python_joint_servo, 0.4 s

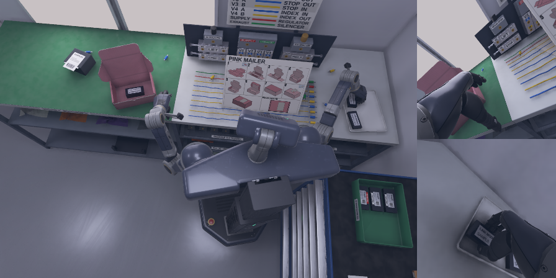R joints 61 54 -24 60 -11 -91 56, 400 -698 868, 0 0 -100, -19 -98 0, 40, tips 17 23 124, 21 78 125, 4 77 125, -13 76 121, -28 74 109. L joints 49 34 -15 122 44 -104 -14, 448 309 990, 26 -6 -96, -94 20 -26, 96, tips 14 12 123, 21 -106 124, 4 -106 125, -12 -107 122, -28 -103 103. Torso joints 522. Base. Camera -234 207 2140, 38 -5 -92, -17 -99 -1
right.servo_j([1.064, 0.947, -0.422, 1.054, -0.199, -1.590, 0.975])
right.gripper.move(0.040)
right.move_thumb(0.017, 0.023, 0.124)
right.move_index(0.021, 0.078, 0.125)
right.move_middle(0.004, 0.077, 0.125)
right.move_ring(-0.013, 0.076, 0.121)
right.move_little(-0.028, 0.074, 0.109)
left.servo_j([0.851, 0.590, -0.260, 2.125, 0.769, -1.816, -0.237])
left.gripper.move(0.096)
left.move_thumb(0.014, 0.012, 0.123)
left.move_index(0.021, -0.106, 0.124)
left.move_middle(0.004, -0.106, 0.125)
left.move_ring(-0.012, -0.107, 0.122)
left.move_little(-0.028, -0.103, 0.103)
torso.move(0.522)
base.move(0.000, 0.000, 0.000)

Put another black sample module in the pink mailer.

right.servo_j([1.068, 0.969, -0.412, 1.078, -0.194, -1.630, 0.951])
right.gripper.move(0.025)
right.move_thumb(0.016, 0.048, 0.116)
right.move_index(0.021, 0.061, 0.122)
right.move_middle(0.005, 0.069, 0.123)
right.move_ring(-0.013, 0.072, 0.120)
right.move_little(-0.028, 0.073, 0.109)
left.move_thumb(0.015, 0.011, 0.123)
left.move_ring(-0.013, -0.107, 0.122)
left.move_little(-0.028, -0.104, 0.102)
